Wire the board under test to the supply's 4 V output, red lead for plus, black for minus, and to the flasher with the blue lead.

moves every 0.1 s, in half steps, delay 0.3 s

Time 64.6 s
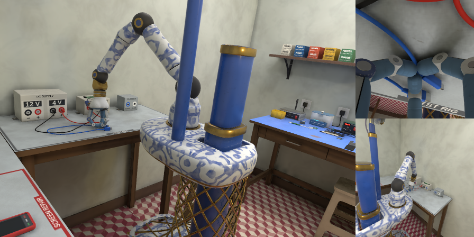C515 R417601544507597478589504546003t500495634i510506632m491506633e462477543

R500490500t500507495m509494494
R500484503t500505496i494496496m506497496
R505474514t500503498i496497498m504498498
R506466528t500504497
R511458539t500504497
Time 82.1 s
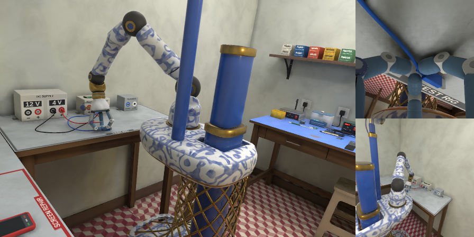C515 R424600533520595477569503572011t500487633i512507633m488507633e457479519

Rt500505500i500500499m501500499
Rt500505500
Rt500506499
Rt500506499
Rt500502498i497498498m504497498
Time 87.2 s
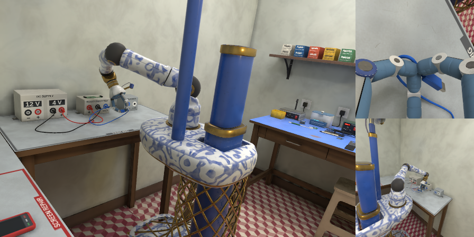C515 R441587585553580471464491407000t500495633i509506633m492503633e438512532

R510502530484554488500e536506601
R510500530483554489500e545500603
R510500530483552492500e550498596
R510500530484552495500e558492595
R510500530482554497500e567486590
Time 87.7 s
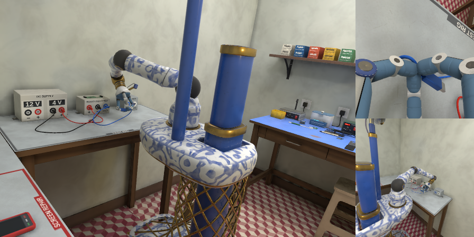C515 R443588591541568439424489436000t500495633i509506633m492503633e442518557

R511502531481554498500e569492584
R511502531481554498500e568498572
R511504531480554500500e570498564
R511502531482552501500e572494558
R510502533482552504500e577490554
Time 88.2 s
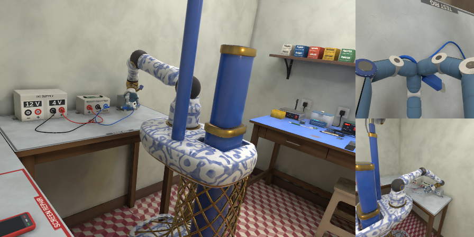C515 R445588598509555417403487481000t500495633i509506633m492503633e458517580

R510504536482554507500e579490548
R512504537484554508500e580490544
R511506539485554509500e582490538
R507506540484552511500e584496535
R505508546486550512500e572506528
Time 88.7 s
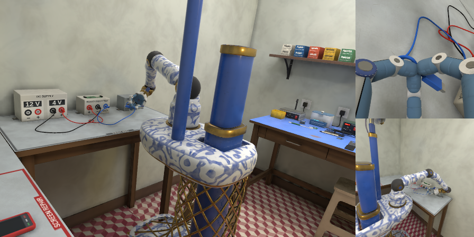C515 R446589607466540415406486530000t500495633i509506633m492503633e477516595

R504508541491540508500e547508518
R501506521496520505500
hold
R500500500
hold
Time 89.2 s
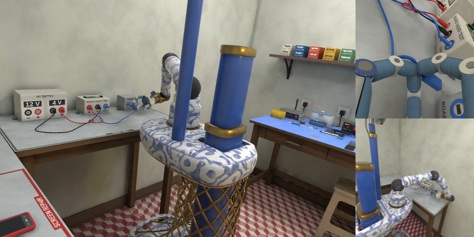C515 R447590618429525434430485569000t500495633i509506633m492503633e495516603

R499500502
R491506521
R485512536
R488510529
R496504512
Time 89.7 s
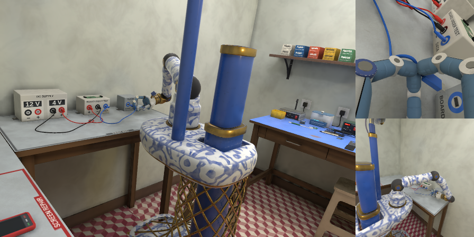C515 R447591620428524435431484571000t500495633i509506633m492503633e496516604

hold
R500500500
hold
hold
R493496502500500503500
R488496506502500504500
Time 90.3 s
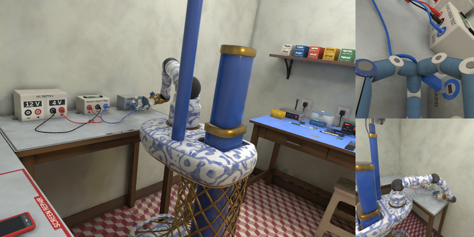C515 R445592625428524435431484571000t500495634i509506633m492503633e496522605

R492496504502500504500
R497498500
hold
hold
R499500502499498502500
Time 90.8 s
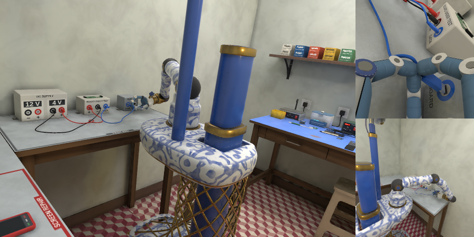C515 R443592625427523435432482571000t500495634i509506633m492503633e496523605

R498500503
R498502503
R496502502
R494502501
R494502501
R494502501
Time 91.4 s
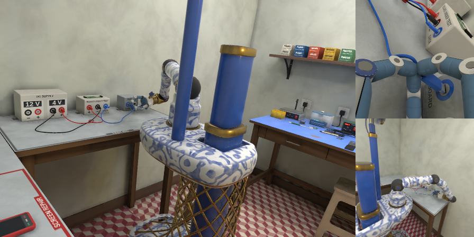C515 R443592626428522435431482570000t500495634i509506633m492503633e496524605

R494502501
R495502504i491494494
R494502505t500505496i494496496m506498496
hold
hold
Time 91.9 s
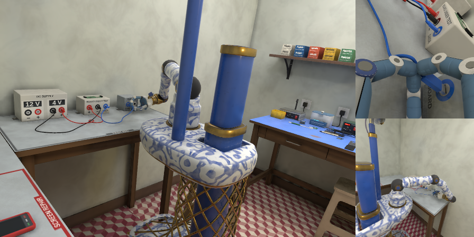C515 R442592626428522435431482570000t500495634i509506633m492503633e495525605

hold
hold
R497500508499502502500t500507495i493496495m507498495
R495500514497506500500i492496494m508498494
R493500515497508500500i491496494m509497494
R491502515499508502500t500509493i490497493m510497493
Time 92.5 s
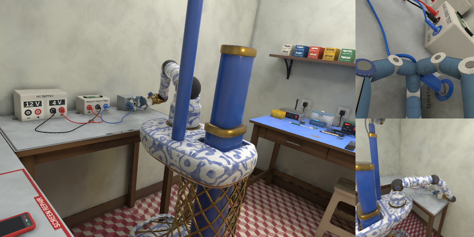C515 R441592626428523435431482570000t500494634i509505633m492502633e495525605

R489502517499508502500m510498493
R488502519497508500500
R487502520496508502500
R486502522496508502500
R487502520499506502500
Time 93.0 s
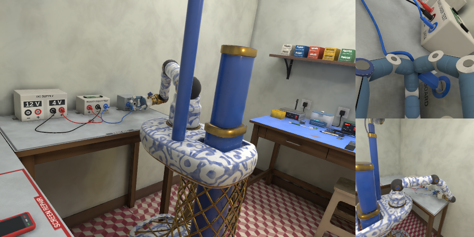C515 R440592627424522439435482574002t500492635i510501633m492500633e496525605

hold
R496502515
hold
hold
R495502519
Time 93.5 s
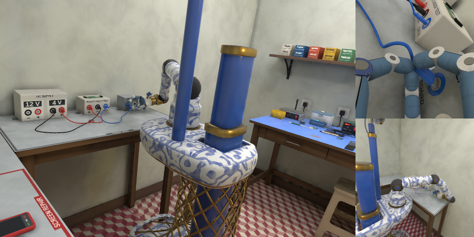C515 R438592628421520443440483578005t500490636i514499635m493499633e496524605

R493502525
R491502528
R490502530
Rt500514491i484502491
hold
hold
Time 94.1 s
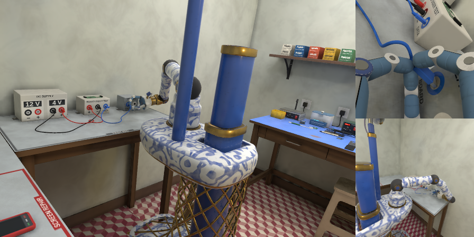C515 R438592629420520443440484578006t500490636i515498635m493498634e496525606

R507504510
R521502496
R520502493506490502500m509500492
R511502496508486503500
R501502498508486503500
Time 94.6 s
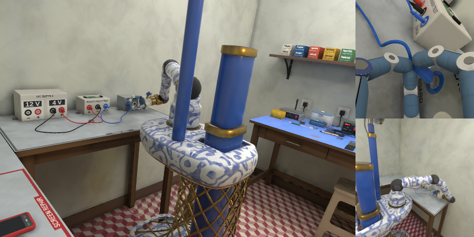C515 R438592629420520444441484579005t500490636i515498635m493499634e496524605

R500502500508488503500t500507494i487498493m506496495
R500500500509488502500
R498500499508488503500
R498498499506492502500t500508494m507497495
Ri487496492m509497494
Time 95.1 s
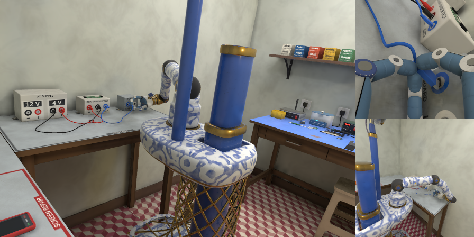C515 R441593628425522438434478572003t500494635i514503635m494504633e496526606

Rt500509493i486495492m510497493
hold
hold
hold
hold
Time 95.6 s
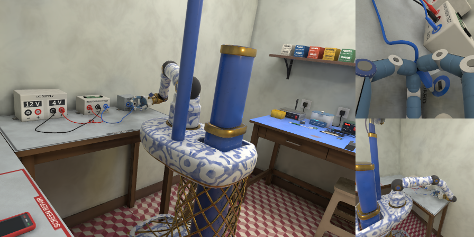C515 R441593628428524435431475568002t500494635i513504635m492503633e495526606

R508498486511498489500
R516496472524498476500
R520494467534498463500
R518496473540498455500e460380441
R514496475542498452500
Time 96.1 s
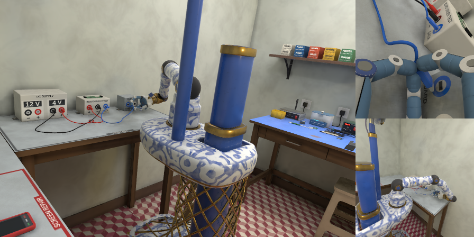C515 R442593627428528436430475567002t500494635i513504635m493503633e494523605

R513496477542498452500
R510496477543500450500
R507498478543500450500
R504498475543498450500
R502504474542498449500
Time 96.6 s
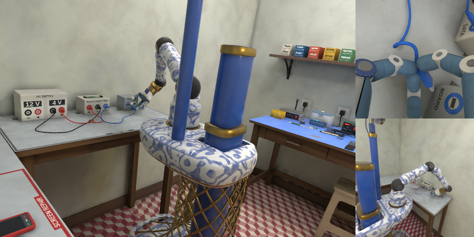C515 R447593621447571453422481559002t500494635i513504635m493503633e484495589

R501512476542500449500
R500518477541500453500
R498526486530500468500
R499530494516500482500
R500522500t500508494i487496492m508496494
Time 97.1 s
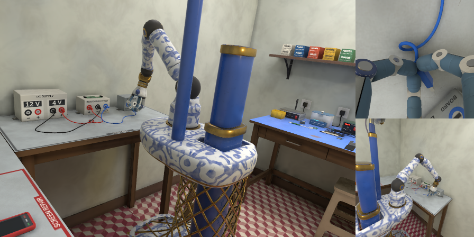C515 R449594616485598486416495554002t500494635i513504635m493503633e469480564

R500508500t500507494i488497493m507497495
hold
hold
hold
Rt500502496i492499495m504499497
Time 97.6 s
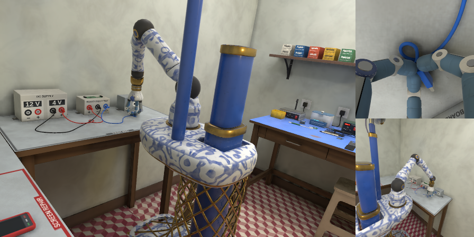C515 R449599614500600500416500554002t500495635i513504635m492503633e462482555

Rt500494498i498502497m497503499
Rt500489498i502504498m493505500
Rt500489499i502505499m493506500
Ri503504500m494504501
Rt500497500m497502500
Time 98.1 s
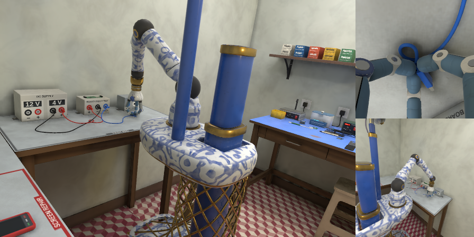C515 R449599614500600500416500554006t500491633i513505633m490504632e461482555

Ri501500500m499500500
hold
Rt500501500
Rm501500500
hold
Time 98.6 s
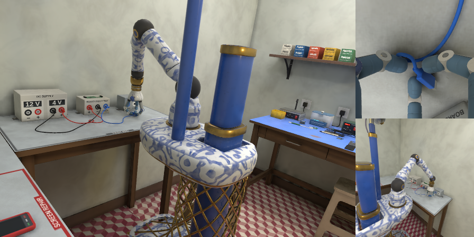C515 R449599614500600500416500554020t500482633i516509633m484509633e461482555

hold
hold
hold
R505478504
R510456510
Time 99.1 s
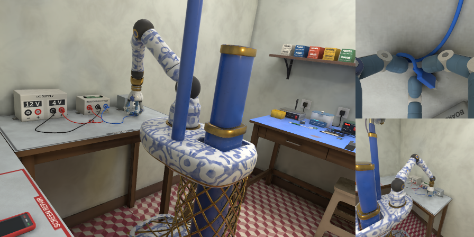C515 R449599614500600500416500554019t500483633i516509633m485509633e461482555

R523450526500504500500
R536460538500510500500e523486516
R540476543500514500500e519496525
R536490538500514500500e512504524
R521498521498510499500e503506515
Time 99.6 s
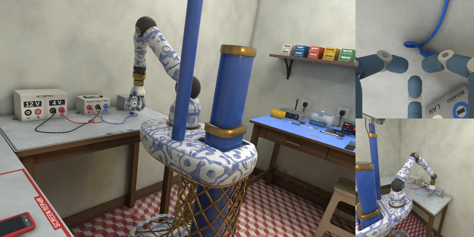C515 R451592617500600501416499555019t500483633i516509633m485509633e464479554

hold
hold
hold
R482504481500490497500
R467506462496482495500
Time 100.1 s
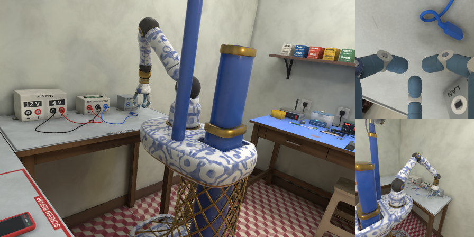C515 R458589624500600500422500563019t500483633i516509633m485509633e467479559

R460508454495480494500
R466508459495482496500
R480504474497488498500
R491500488
hold
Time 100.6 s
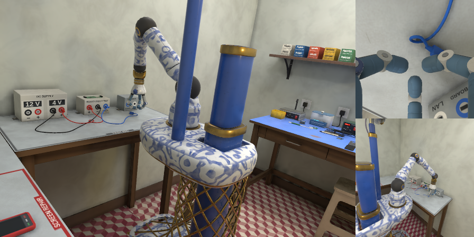C515 R452591617504600498415504553019t500483633i516509633m485509633e464480555

hold
R499512504502480504500
R501524508504462508500
R501530508504462508500
R499530504504474505500
